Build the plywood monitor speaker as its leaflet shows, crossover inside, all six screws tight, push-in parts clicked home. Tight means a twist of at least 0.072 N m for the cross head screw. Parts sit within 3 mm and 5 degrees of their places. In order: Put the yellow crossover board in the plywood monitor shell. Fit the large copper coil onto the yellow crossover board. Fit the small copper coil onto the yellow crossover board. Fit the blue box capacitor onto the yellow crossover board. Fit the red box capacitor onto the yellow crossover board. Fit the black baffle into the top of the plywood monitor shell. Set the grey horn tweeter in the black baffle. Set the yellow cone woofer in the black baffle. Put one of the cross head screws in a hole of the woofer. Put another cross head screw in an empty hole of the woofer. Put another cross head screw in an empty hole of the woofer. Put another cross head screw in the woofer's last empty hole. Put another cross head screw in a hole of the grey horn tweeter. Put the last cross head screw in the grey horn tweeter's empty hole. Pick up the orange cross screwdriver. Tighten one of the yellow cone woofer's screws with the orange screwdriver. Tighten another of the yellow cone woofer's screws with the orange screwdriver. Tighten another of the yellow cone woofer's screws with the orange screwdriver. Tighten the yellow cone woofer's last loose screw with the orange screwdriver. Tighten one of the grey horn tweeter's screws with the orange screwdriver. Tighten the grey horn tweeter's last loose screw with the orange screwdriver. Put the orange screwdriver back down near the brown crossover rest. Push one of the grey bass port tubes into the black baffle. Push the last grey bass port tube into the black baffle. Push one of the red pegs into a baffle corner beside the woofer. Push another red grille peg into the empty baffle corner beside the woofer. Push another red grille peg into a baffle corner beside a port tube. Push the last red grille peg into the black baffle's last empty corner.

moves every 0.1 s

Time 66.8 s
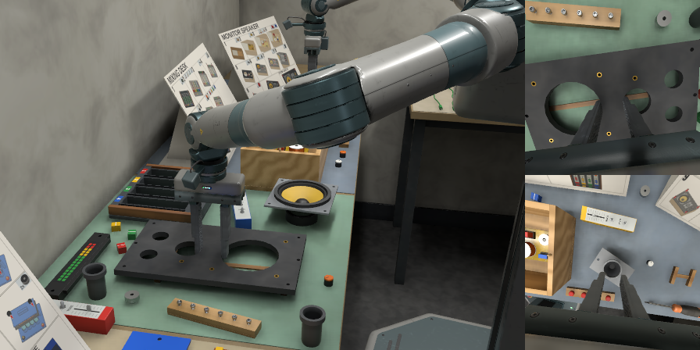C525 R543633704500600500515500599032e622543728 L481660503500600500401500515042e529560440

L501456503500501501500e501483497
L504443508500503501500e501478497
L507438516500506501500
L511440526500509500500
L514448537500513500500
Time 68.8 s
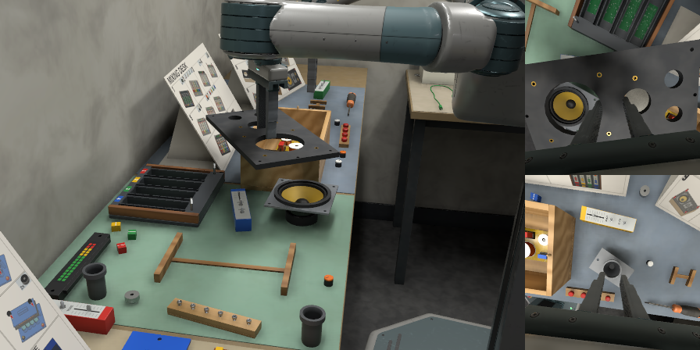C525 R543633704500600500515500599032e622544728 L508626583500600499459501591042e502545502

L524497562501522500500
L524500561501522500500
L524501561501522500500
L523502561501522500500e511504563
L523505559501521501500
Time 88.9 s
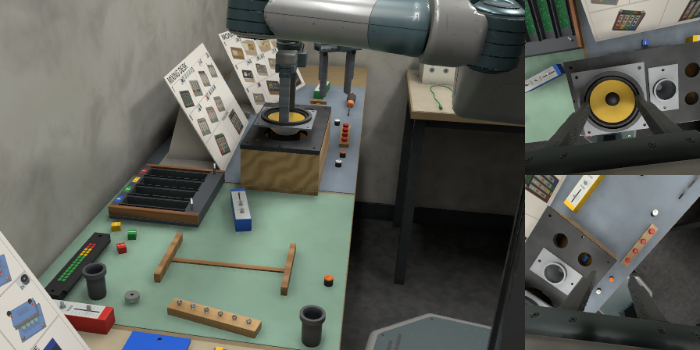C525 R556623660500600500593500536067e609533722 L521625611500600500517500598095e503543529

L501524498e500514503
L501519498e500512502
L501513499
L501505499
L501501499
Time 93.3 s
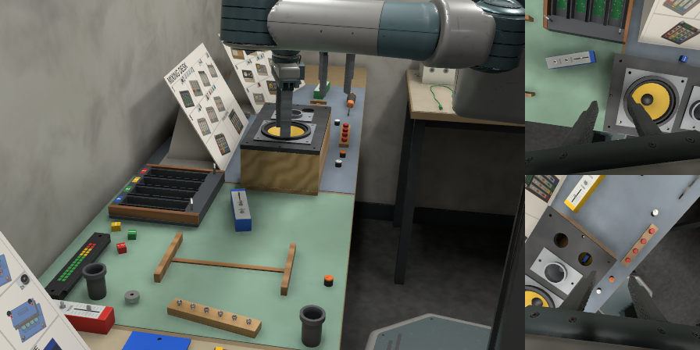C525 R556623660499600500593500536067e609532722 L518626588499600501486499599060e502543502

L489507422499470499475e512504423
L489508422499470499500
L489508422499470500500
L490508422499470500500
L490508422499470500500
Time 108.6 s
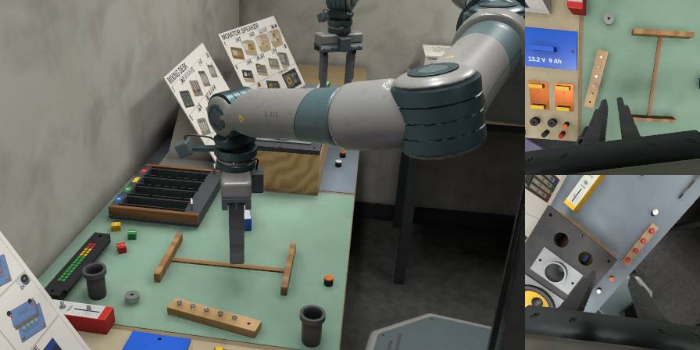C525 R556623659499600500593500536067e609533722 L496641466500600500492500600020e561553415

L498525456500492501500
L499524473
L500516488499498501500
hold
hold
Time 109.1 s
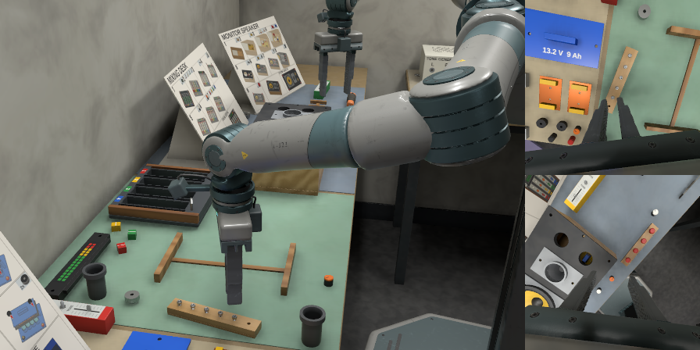C525 R556623659500600500593500536067e609533722 L495650454500600500485500599020e565553413

hold
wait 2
L501499501
L502498502
hold
hold
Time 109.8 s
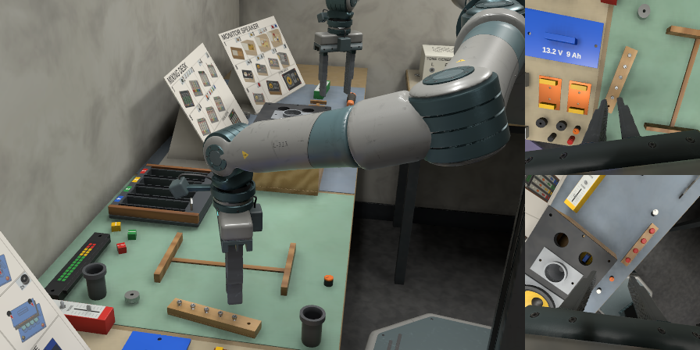C525 R556623659500600500593500536067e609533722 L495650454500600500485500599020e565553413

hold
L501507501
L501516501
L501523501
L501523500
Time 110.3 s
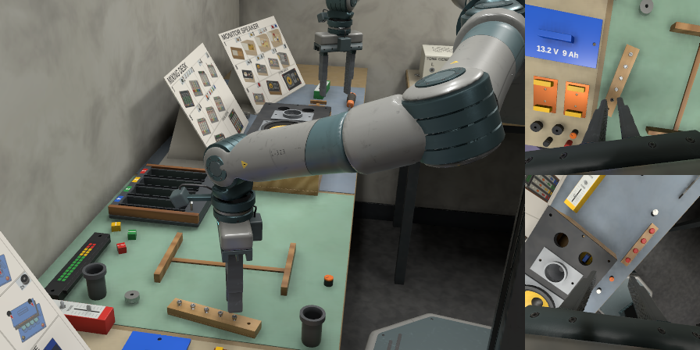C525 R556623659500600500593500536067e609533722 L495656454500600500485500599020e563554414

L501519501
L501515501
L501508500
hold
hold
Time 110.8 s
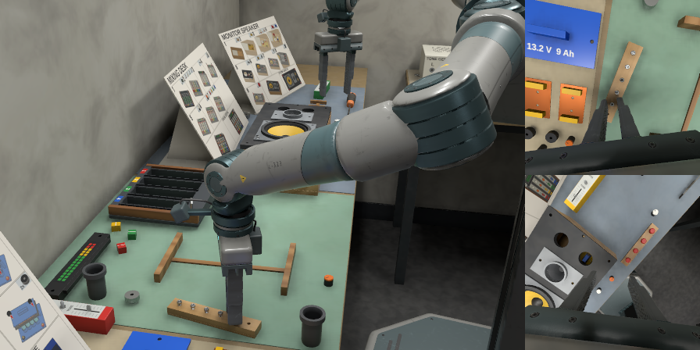C525 R556623659500600500593500536067e609533722 L495661454500600500485500599020e561555415

hold
L502499501500500500480
hold
hold
hold
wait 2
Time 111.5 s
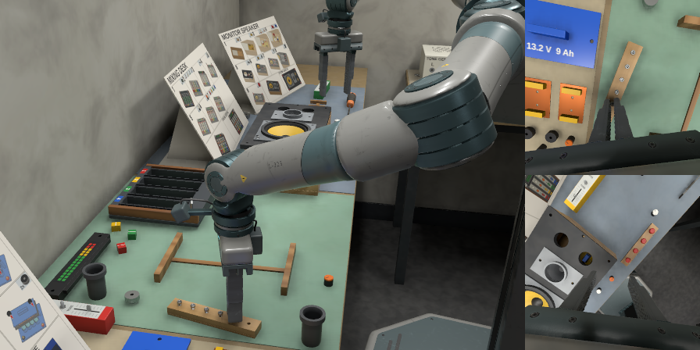C525 R556623659500600500593500536067e609533722 L495661454500600500485500599007e561555415

L501488500
L501475501
L501458502500499500500
L503446506500497500500
L505436515500493500500
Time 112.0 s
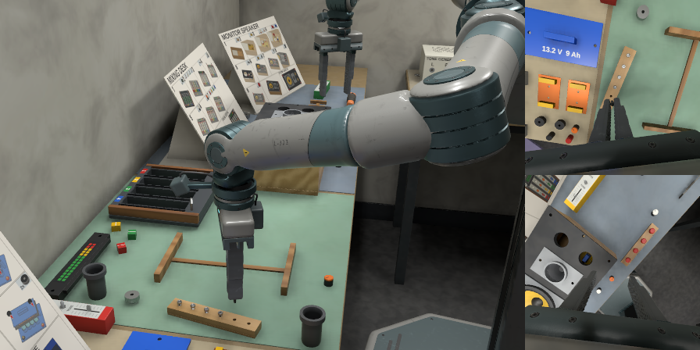C525 R556623659500600500593500536067e609533722 L496647455499600500483500599007e565553413

L508433525500488500500
L513438539500482499500
L517447552500475499500
L521462564500470499500
Re499500499 L523474571500466499500e463495520
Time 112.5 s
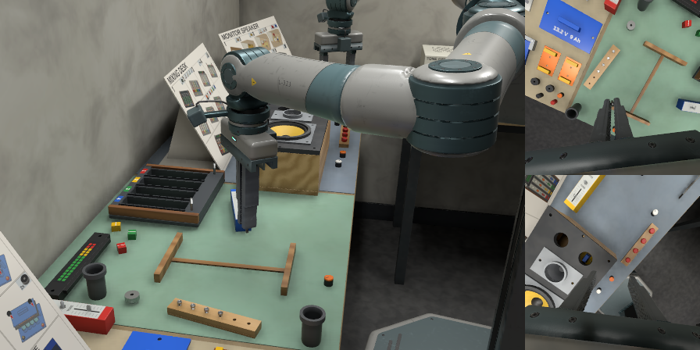C525 R556623659500600500593500536067e609533722 L500625472499600500457500590007e563551414

L524486575500465499500
L524492577500463500500
L526496580500462500500
L525499578501463500500
Re500500500 L525500577502463499500e444495550
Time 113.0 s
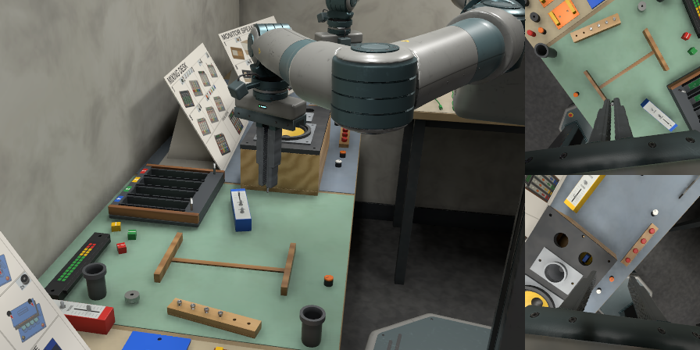C525 R556623660500600500593500536067e609533722 L510622508499600499414500550007e542550427

L525500577502463499500
L525499577501463499500
L525499577501464500500
L524499577501464500500e451497576
L524499576501463500500e457496580
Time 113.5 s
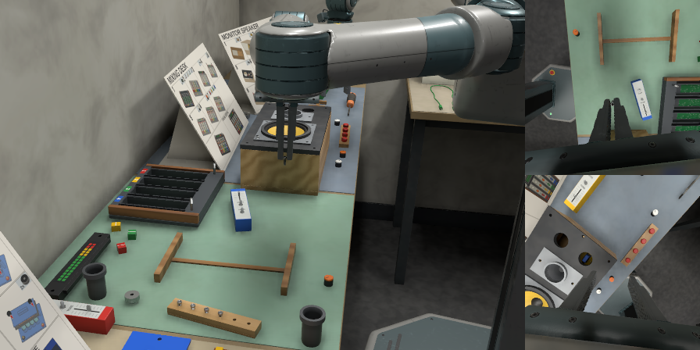C525 R556623660500600500593500536067e609533722 L518622538500600499400500504007e518548454

L525499576501463500500e462498584
L525500576501463500500e468501585
Re498498500 L525500576501463500500e475502587
L524503575501463500500e482503586
L523506572501465500500
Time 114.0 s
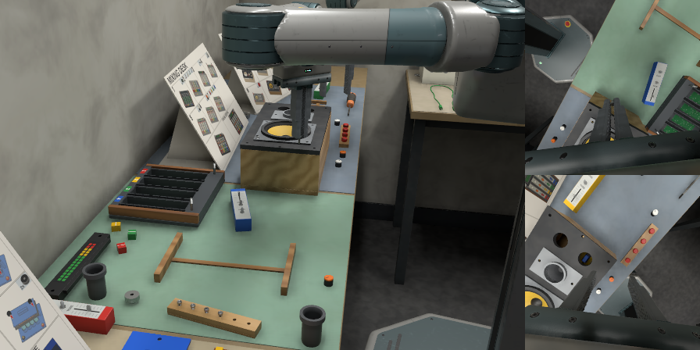C525 R556623660500600500593500536067e609533722 L528622575500600499416499446007e503547491

L521508566501468500500
L517512550501476500500
L512515533501483500500
L506511516
L502506505
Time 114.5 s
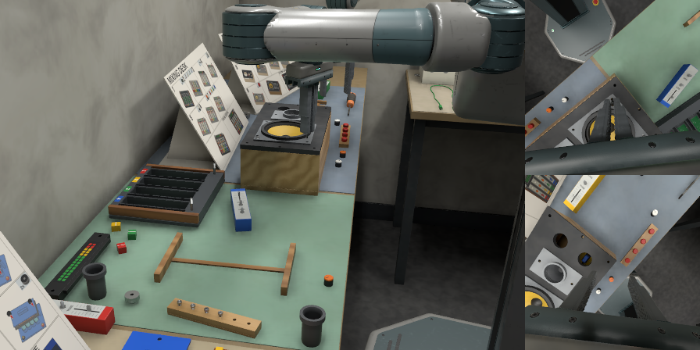C525 R556623660500600500593500536067e609533722 L533627593500600499435499424007e501551515

L500501500501499500500
hold
hold
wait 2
L501500498
L500500497
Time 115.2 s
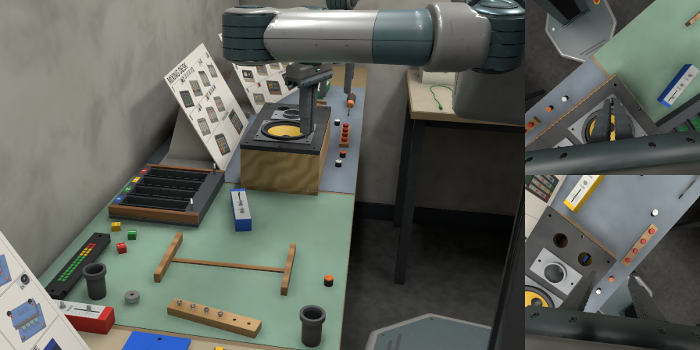C525 R556623660500600500593500536067e609533722 L533628593500600500436500424007e501552515

hold
hold
hold
L501500499
L501502499
L501504499
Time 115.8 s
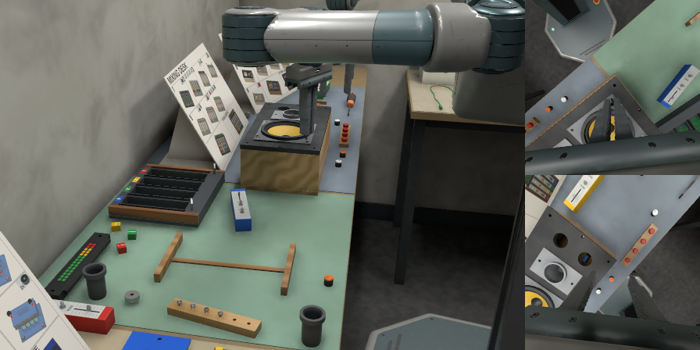C525 R556623660499600500593500536067e609533722 L533628593500600500435500424007e501552515

L501507499
L501508499
L501508499
L500505499
hold
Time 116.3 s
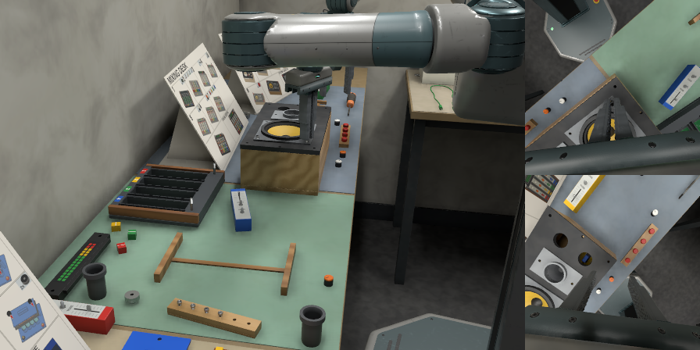C525 R556623660499600500593500536067e609533722 L533631593500600500435500424007e501554515

hold
hold
L500504499
L500507499500504501500
L500507499500522501500
L500503499500542500500
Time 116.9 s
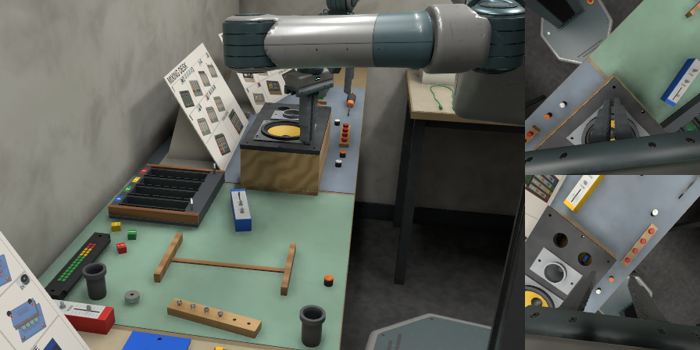C525 R557623660499600500593500536067e609533722 L533633593500600500426500433007e501555515

L500502499500558500500e500495501
L500502499500564500500
L500502499500566500500
L500502499500566500500
L500502499500566500500e500494502
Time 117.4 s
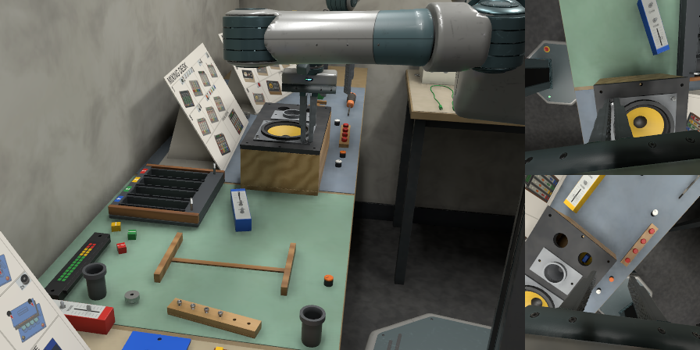C525 R556623660499600500593500536067e609533722 L533633593500600500401500511007e501553515

L500502499500566500500
L500502499500566500500
L500502499500566500500
L500502499500566500500
L500502499500566500500e500496501
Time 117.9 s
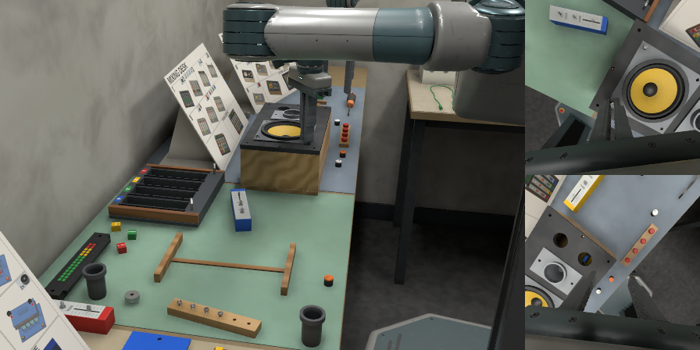C525 R556623660499600500593500536067e609533722 L533633593500600499463501593007e501550516

L500502499501566500500
L500502499501566500500
L500502499500566500500e500497501
L500502499500562500500
L500500499500544500500
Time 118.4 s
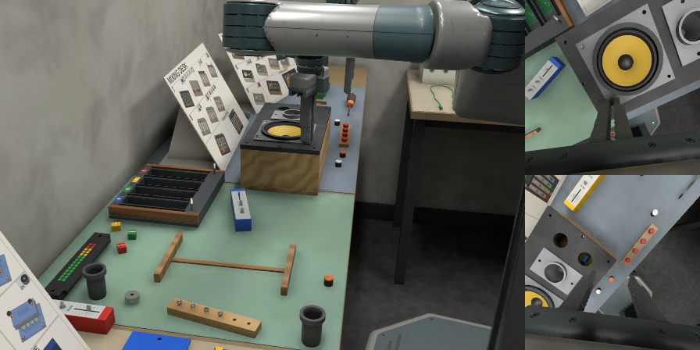C525 R556623660499600500593500536067e609533722 L533633593500600500548500588007e501548516

L500497499
L500497499500508501500
hold
hold
L500497499501500500510
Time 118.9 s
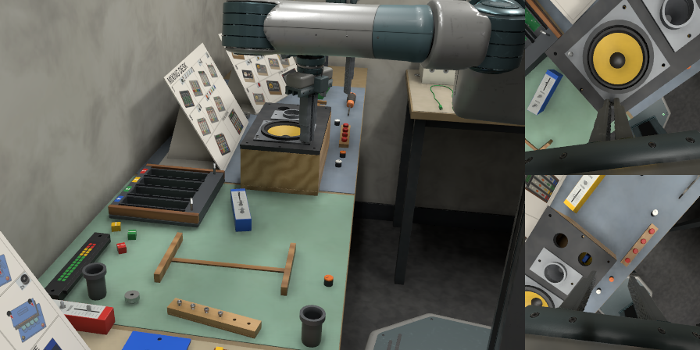C525 R556623660500600500593500536067e609533722 L533633593500600499564501577007e501548516

L500497499501500500506
hold
hold
R502499500 L501498498
R506499509 L500489496
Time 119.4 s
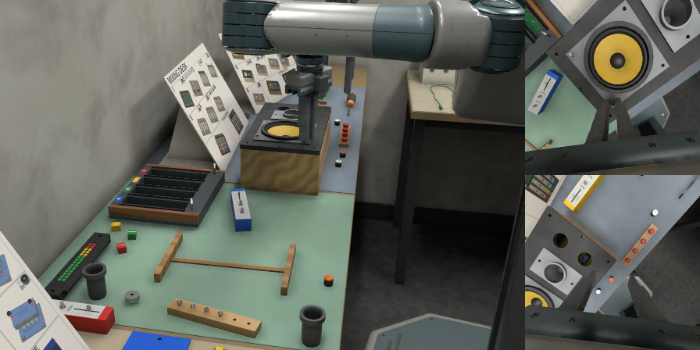C525 R557623660500600500593500536067e609533722 L533632593500600500564500577013e501547516

R513499520 L498480491500499500500
R522499535 L492479475500496500500e500484472
R529499546 L486484456500492500500
R532499553 L480493439500489500500
R531499552 L477499431500488500507
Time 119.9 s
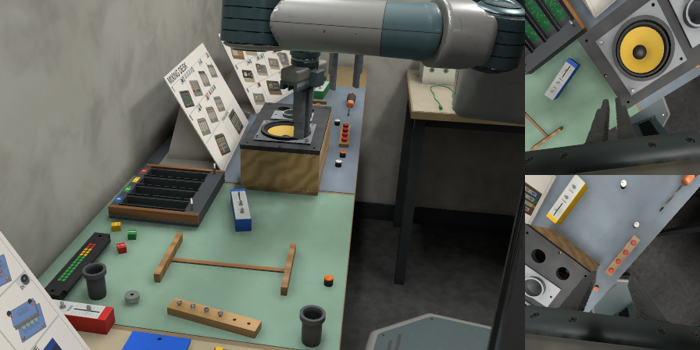C525 R565623676499600500593501536067e629536729 L529626580500600500558500581013e502542501

R526499543e551509506 L476505427499487500500
R520499532 L475507427499487500500
R511499518 L476509427499487500500e524505420
L475509427500487500500e530504423
L476509427500487500500
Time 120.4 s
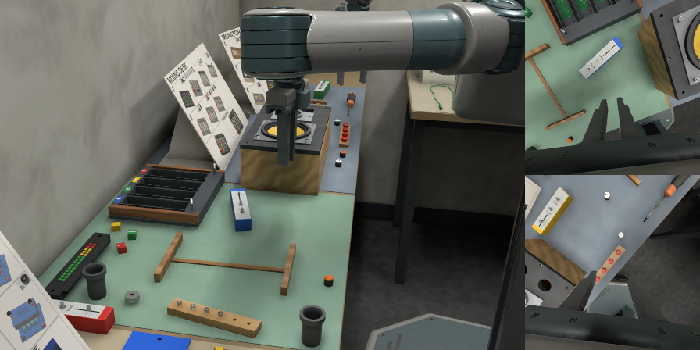C525 R572623689499600500593501536067e645540731 L518629546500600501540500592020e512545465

R501499499 L475508427499487500500
L476509427499487500500
L476509427499487500500
R501499500 L476509428499487500500
L476508428499487501500
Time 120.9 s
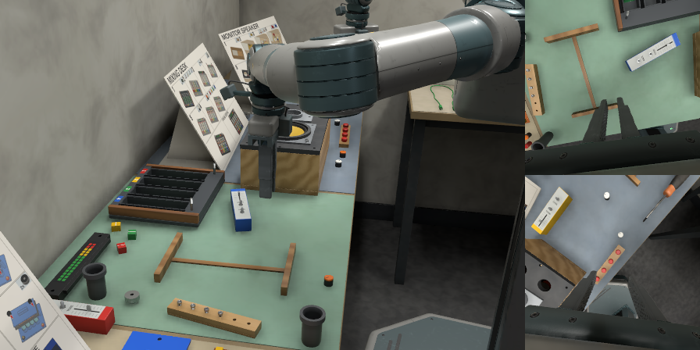C525 R572623689499600500593500536067e645540731 L508633514501600500521500598020e531548437

L476508428500487501500
L475508428500487501500
L475509428499487500500
L476510428499487500500
L476512428499487500500
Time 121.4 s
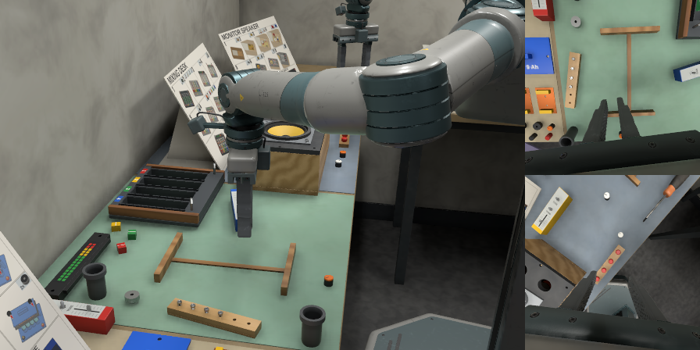C525 R572623689499600500593500536067e645540731 L498638483501600501502499600020e550552421

L477514430499487501500
L478519435499488501500
L481523443499489501500
L486525458499492501500
L492524475
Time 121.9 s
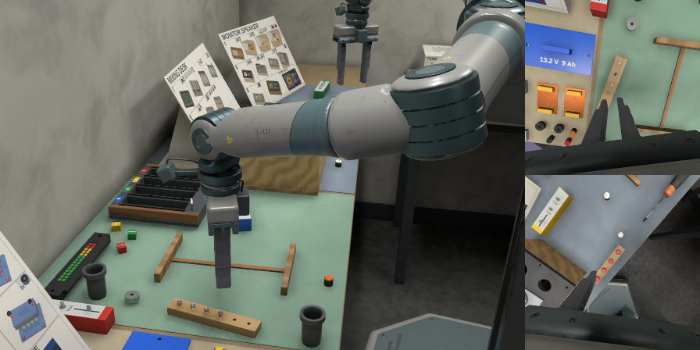C525 R572623689499600500593500536067e645540731 L490647458501600500485500599020e559553416

L497516489
L499507497
hold
hold
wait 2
R501500501 L501499502
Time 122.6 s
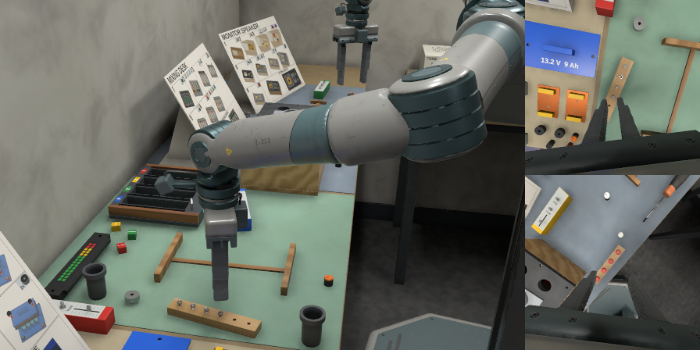C525 R572623689500600500593500536067e645540731 L489650456500600500485500599020e559554416

hold
L501499502
hold
hold
hold
L501507500
